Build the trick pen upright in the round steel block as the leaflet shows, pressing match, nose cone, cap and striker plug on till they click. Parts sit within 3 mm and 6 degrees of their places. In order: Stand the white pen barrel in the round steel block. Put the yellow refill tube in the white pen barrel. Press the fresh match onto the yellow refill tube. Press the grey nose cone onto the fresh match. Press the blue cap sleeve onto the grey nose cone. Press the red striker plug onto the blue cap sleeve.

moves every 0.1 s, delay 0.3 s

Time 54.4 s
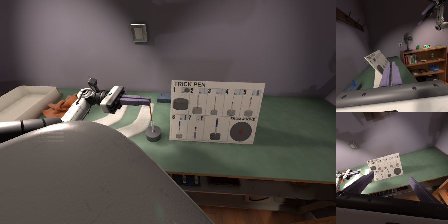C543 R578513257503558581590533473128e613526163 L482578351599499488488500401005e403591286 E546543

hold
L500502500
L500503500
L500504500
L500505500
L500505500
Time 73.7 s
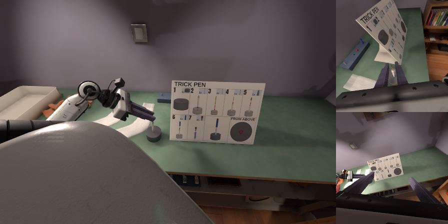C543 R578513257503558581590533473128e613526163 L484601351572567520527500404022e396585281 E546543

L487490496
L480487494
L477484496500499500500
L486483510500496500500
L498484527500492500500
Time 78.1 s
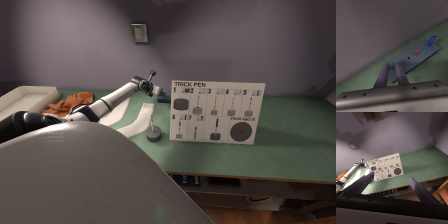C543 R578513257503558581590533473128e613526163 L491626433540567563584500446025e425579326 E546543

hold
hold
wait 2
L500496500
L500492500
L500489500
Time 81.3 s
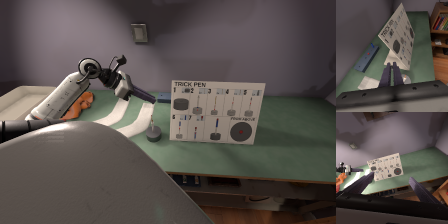C543 R578513257503558581590533473128e613526163 L485587364570567524533500406009e394576297 E546543

L498504476
L497505472
L498506478
L499508487
L500508494
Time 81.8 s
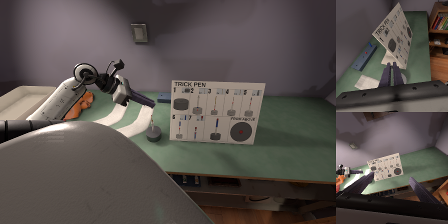C543 R578513257503558581590533473128e613526163 L484588356570567525534500406009e394579291 E546543

L500507498
L500507500
L500507500
L500508500
L500509500
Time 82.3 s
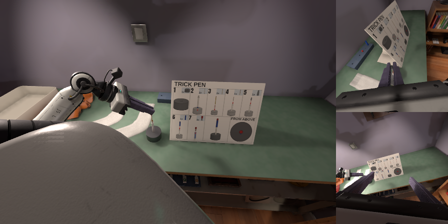C543 R578513257503558581590533473128e613526163 L484592351570567525533500406009e394582283 E546543

L500511500
L500512500
L500513500
L500512500
L500510500
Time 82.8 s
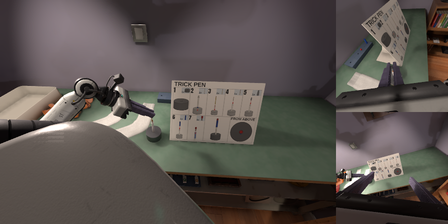C543 R578513257503558581590533473128e613526163 L484597351570567525533500406009e394583281 E546543

L499507500
L500505500
L500504500
L500503500
hold
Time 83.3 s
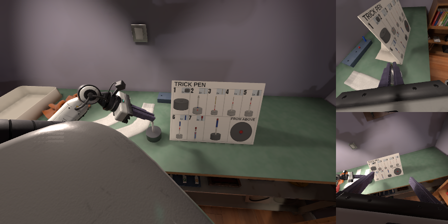C543 R578513257503558581590533473128e613526163 L483603351570567525534500406009e395585278 E546543

hold
hold
L500502500
L500505500
L500507500
L500510500
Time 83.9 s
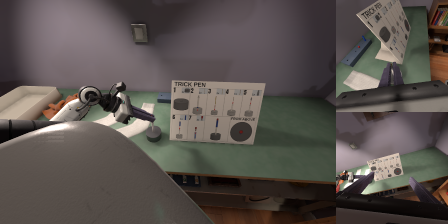C543 R578513257503558581590533473128e613526163 L484604351570567525533500406009e395585277 E546543

L499510500
hold
hold
L499505499
L499501499498500502520
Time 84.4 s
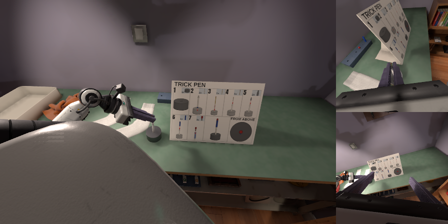C543 R578513257503558581590533473128e613526164 L484604352571565526534501406009e396586276 E546543

hold
hold
hold
L500500500
hold
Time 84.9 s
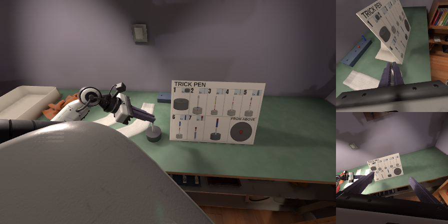C543 R578513257503558581590533473128e613526163 L484604351570567525534500406009e395585277 E546543

hold
hold
L494495498
L486490495
L479486493
L478483494e493492489
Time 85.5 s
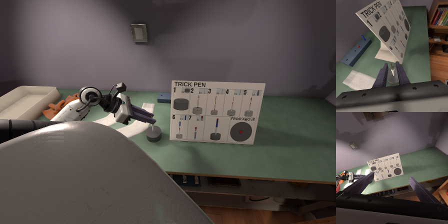C543 R578513257503558581590533473128e613526163 L484604351570567525533500406029e395585277 E546543

L487482508500504500500
L498482526500507500503
L508487539500508500500
L514493545500508500500
L517499547500506500500
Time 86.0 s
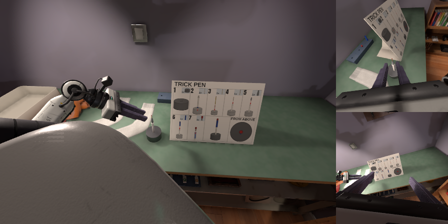C543 R578513257503558581590533473128e613526164 L475597350571567523531500405029e393582275 E546543

L519503548501505499500
L522507547501503499500
L523509545501502500500
L522510541501501500500
L521510536
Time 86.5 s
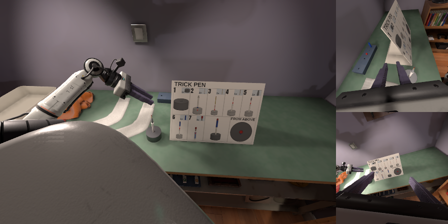C543 R578513257503558581590533473128e613526163 L482593374574566513518499402032e396572304 E546543

L520510532
L519510528
L517510526
L519510525501498500500
L526513528
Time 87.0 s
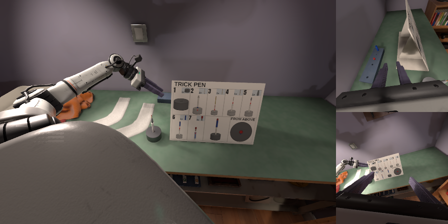C543 R578513257503558581590533473128e613526163 L494598395574566511515499401032e405559324 E546543

L533516532501497500500
L538517531500496500500
L541517529500494500500
L541515523501493500500
L538513516501493501500
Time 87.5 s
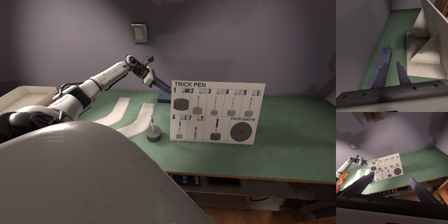C543 R578513257503558581590533473128e613526163 L506604411574566513517500402032e424564334 E546543

L529510510501494501500
L521507506501495500500
L511504503
hold
hold
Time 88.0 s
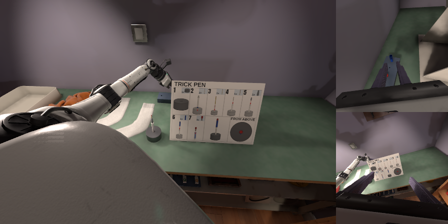C543 R578513257503558581590533473128e612526163 L526612422572567520528499404032e445567340 E546543

hold
L507504502
L514509505
L519513506
L519513507
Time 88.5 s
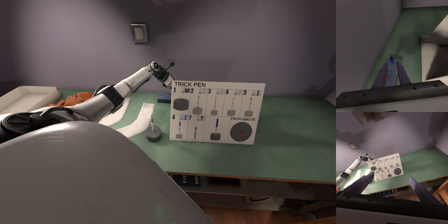C543 R578513257503558581590533473128e613526163 L529613423571566523530500405032e447568340 E546543

L517512506
L514511506
L511510506
L510508502e533477501
L507505499e518486500
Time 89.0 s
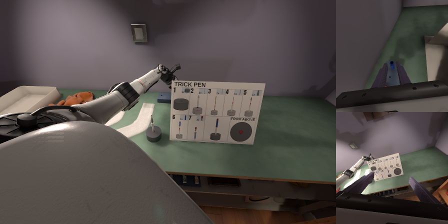C543 R578513257503558581590533473128e613526163 L538619426572566522530500405032e462565341 E546543

L502502499e507496500
hold
hold
L498500504500497501500e486516498
L499500504500494500500e473529496
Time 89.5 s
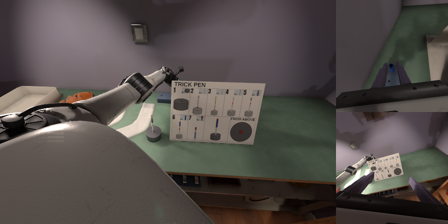C543 R578513257503558581590533473128e613526163 L542622426572566522530500405032e475557341 E546543

L500500500
hold
hold
hold
hold
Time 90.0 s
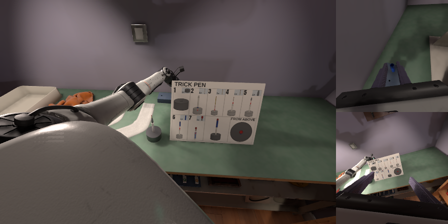C543 R578513257503558581590533473128e613526163 L542622427570566526535500406032e468564340 E546543

L500500500500500500468
hold
hold
hold
hold
hold
